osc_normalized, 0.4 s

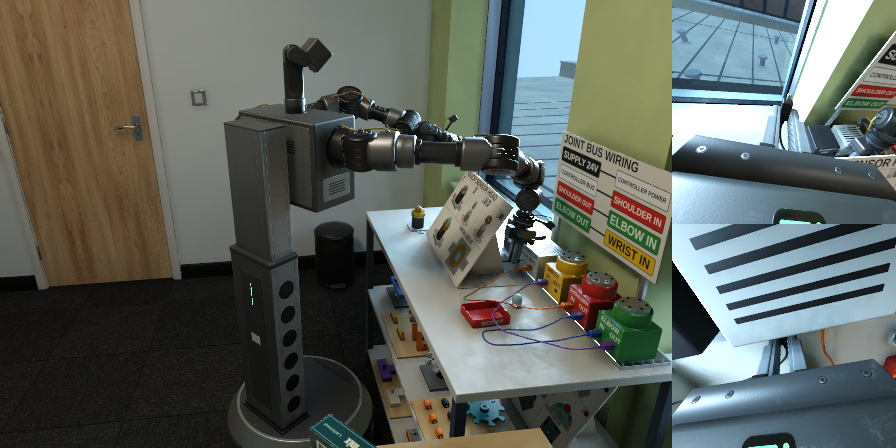R 448 -578 853, -11 9 -99, -63 -78 0, 12. L 653 -315 1122, 57 -76 -31, -80 -60 0, 12. Base. Camera -1020 -1224 1601, 66 65 -38, 70 -72 -2

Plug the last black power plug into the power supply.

[0.050, -0.039, -0.003, 0.000, 0.000, 0.000, 1.00, 0.000, 0.000, 0.000, 0.000, 0.000, 0.000, 1.00, 0.000, 0.000, 0.000]
